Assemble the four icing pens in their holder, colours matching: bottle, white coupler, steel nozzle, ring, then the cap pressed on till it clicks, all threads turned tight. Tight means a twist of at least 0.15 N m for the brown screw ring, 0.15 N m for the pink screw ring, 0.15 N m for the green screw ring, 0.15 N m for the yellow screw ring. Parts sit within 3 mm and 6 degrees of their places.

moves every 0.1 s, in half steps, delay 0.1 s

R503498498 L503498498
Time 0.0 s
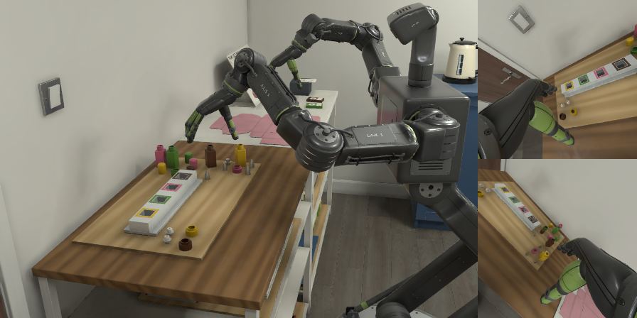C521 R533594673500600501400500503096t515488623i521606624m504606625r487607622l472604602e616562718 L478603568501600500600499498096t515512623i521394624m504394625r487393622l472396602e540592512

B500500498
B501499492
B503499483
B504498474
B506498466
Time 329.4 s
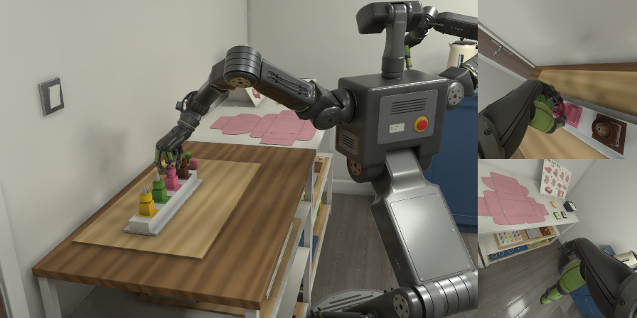C521 R653594733501600500466500594096t515488623i521606624m504606625r487607622l472604602e726562673 L440643612499600499590502543027t515475624i524433625m506433625r490458556l478459551e499557571

L502500503500608500500e549476462
L501500502500582500500
L499500503500554500500
L499502503502538499500e506480516
L501502502502534499500
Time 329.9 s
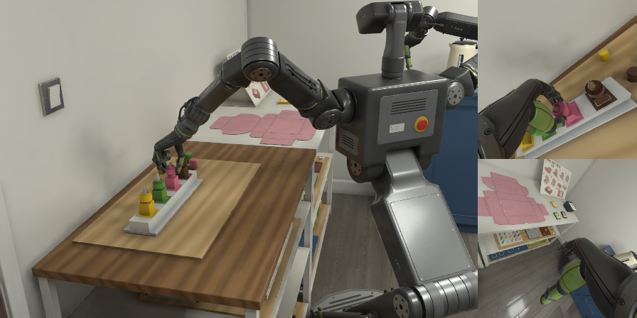C521 R653594733501600501466500594096t515488623i521606624m504606625r487607622l472604602e726562673 L441643612498600500595502469027t515475624i524433625m506433625r490458556l478459551e510551563

L498500501500534500500e503510486
L498500501500536500500
L498500501500540500500
L501500502500548500500
L501500502498552501500
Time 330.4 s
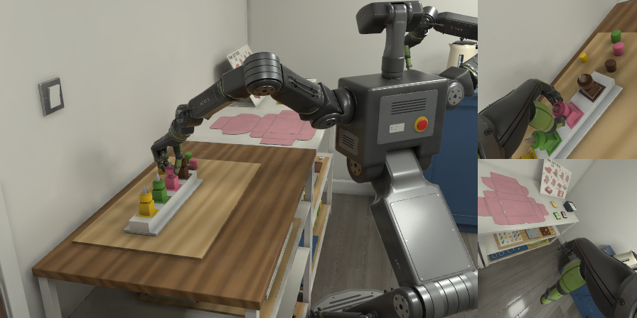C521 R653594733500600501466500594096t515488623i521606624m504606625r487607622l472604602e726563673 L440643612499600501579502439027t515475624i524433625m506433625r490458556l478459551e511559555

L501500502498554501500
L502500503498562501500
L502500503498576501500t502478494i497514496r500499500
L501502502500586500500
L500502500500598500500
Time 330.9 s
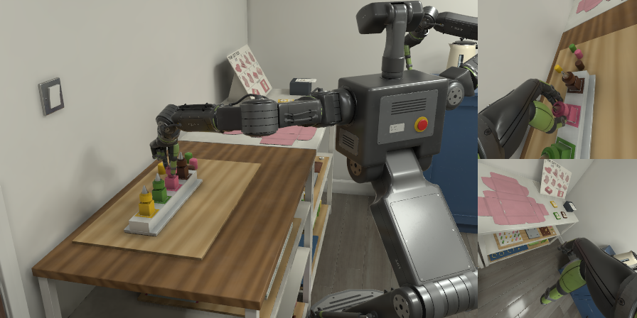C521 R653594733500600501466500594096t515488623i521606624m504606625r487607622l472604602e726563673 L441643612499600502531502405027t515475625i524433625m506433625r490458556l478459551e508584546

L500502500498608501500
L501500502498602501500
L501500502498584501500
L501500502500552500500
hold
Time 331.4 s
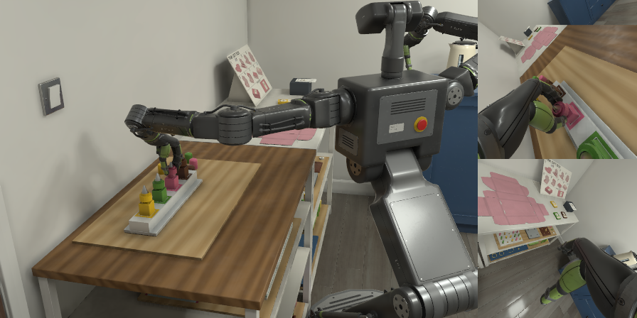C521 R653594733501600501466500594096t515488623i521606624m504606625r487607622l472604602e726562673 L441644612501600503449503414027t515475625i523433625m506434625r490457556l478459551e493594561

L503500501498504501500
hold
Lt501481495i499511497m500508497
L500500500499498498500t500492498i499505499m500503499
L500500500499494498500t500501500i500499500m500499500
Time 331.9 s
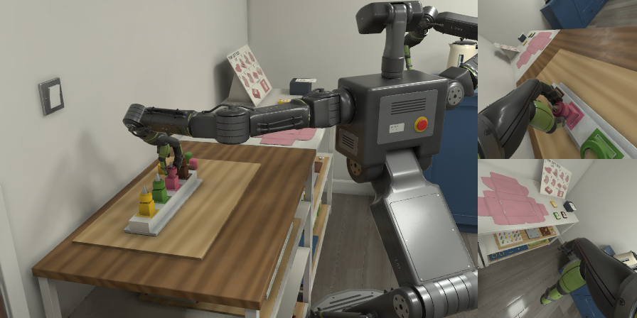C521 R653594733501600501466500594096t515488623i521606624m504606625r487607622l472604602e726562673 L441644612501600502445502416027t515475625i523433625m506434625r490457556l478459551e491594564

L501500502500480500500t500503500i500497500m500497500
L503500501500462500500t500504500i500495500m500495500
L503498501500434500500t501507500i500491500m500491500r500501502l500501501
L501496502498408501500i500494500m500493500r500502506l501502505
L501496502498396501500t500503500r500501505l500501504
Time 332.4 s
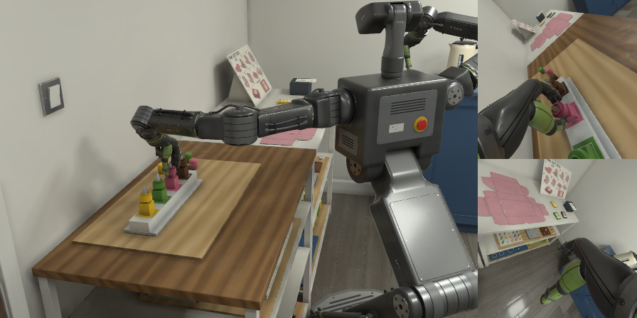C521 R653594733501600501466500594096t515488623i521606624m504606625r487607622l472604602e726562673 L441644612500600502480502402041t515482625i523425626m506426625r490458557l478459552e496593557

L501494502500394500500r500501503l500501503
L499494503500404500500t500499500r500500502l500500502
L499496503501418502500t500499500r500500502e532412498
L501498504501426502500r500499503l501500502
L501498504502438499500r500500502
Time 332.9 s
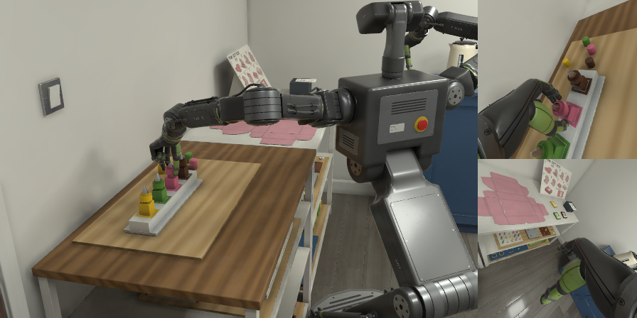C521 R653594733501600501466500594096t515488623i521606624m504606625r487607622l472604602e726562673 L441644612499600500562501422044t515483625i523424626m506423625r490459563l478460557e510577547

L501496504502452499500r500500502l500500502
L498496501500458500500l500500502
L499498503500458500500r500501501
L501500504502460499500r500501501e495434571
L502500503502454499500e495468542
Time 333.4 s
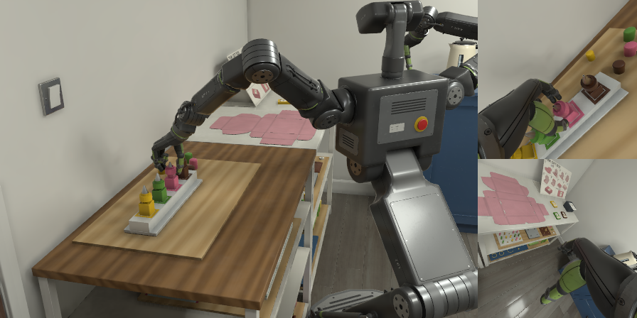C521 R653594733501600501466500594096t515488623i521606624m504606625r487607622l472604602e726562673 L441643612499600500590501456044t515483625i523424626m506423625r490459566l478461560e510552561

L501500502502444499500
L497496499500438500500
L496498501500432500500
L498498501500416500500
L499498503499400498500e455514547
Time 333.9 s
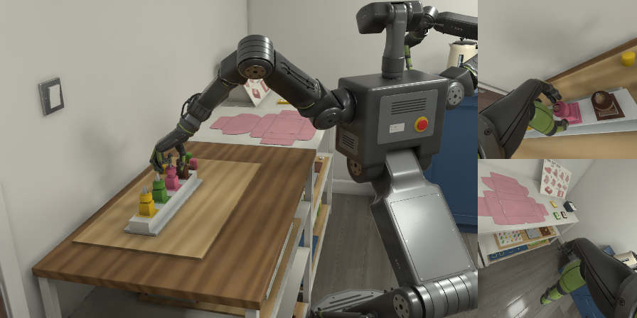C521 R653594733501600501466500594096t515488623i521606624m504606625r487607622l472604602e726562673 L440643612499600500600501510044t515483625i523424626m506423625r490460566l478461560e507550567

L499498503499392498500
L501500502499394498500
L500500500499394498500
L502500499499396498500e453544549
L502500499502408499500
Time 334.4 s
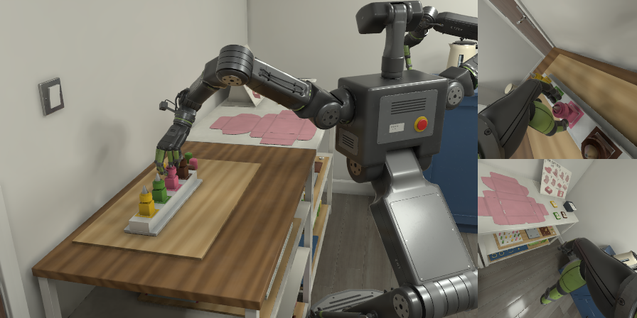C521 R653594733501600501466500594096t515488623i521606624m504606625r487607622l472604602e726562673 L440643613500600500547500589044t515483625i523424626m506423625r490460566l478461560e494558580

L502500499500430500500
L502498499499462498500
hold
hold
L503498501t500498500i500502500
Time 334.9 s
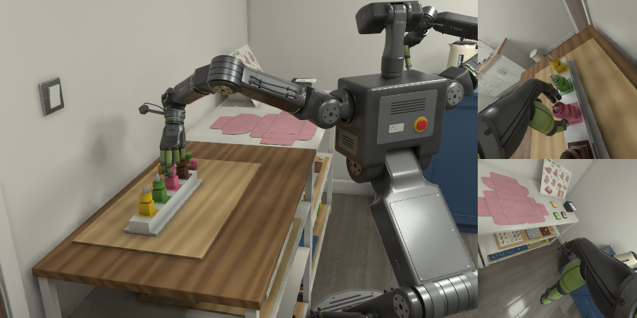C521 R653594733501600501466500594096t515488623i521606624m504606625r487607622l472604602e726563673 L440643612501600500506500600044t515483625i523424626m506423625r490460566l478461560e488565586

L503498501501504502500t500488500i500512500m500511501
L501498502501506502500t500488500i500512500
L500498500500508500500t500490500i500506500m500511500
L500498500500510500500t500499499i500503499m500503499
L501498502500522500500t501490497i499506498m500503498r500500499l501500499
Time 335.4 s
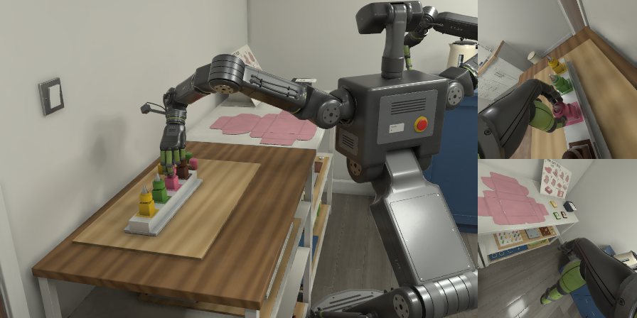C521 R653594733501600501466500594096t515488623i521606624m504606625r487607622l472604602e726562673 L440643612500600500511499599029t515476625i524432626m506433626r490460566l478461560e488564585

L501498502500536500500t501482495i499510497m500506497r500500497l501500497
L501498502500566500500
L501496502501592502500r500500497
L501496502501604502500i499510498m500507498r500500497l501500498e549452455
L501498502501606502500t502481494i499511497m500508497l501500498
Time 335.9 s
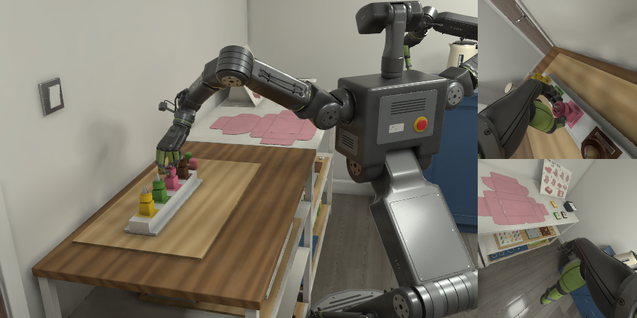C521 R653594733501600500466500594096t515488623i521606624m504606625r487607622l472604602e726562673 L440643612500600501563499578027t515475624i524432626m506433625r490460563l479461557e494558579

L501498502501606502500t502478494i498512497r500500497l500500498
L502498503501606502500t502478493i498513496m500509496r500500497l500500498
L502498503501596502500l500500498
L504498502500586500500r500499497l500499498
L503500501500574500500e521476505
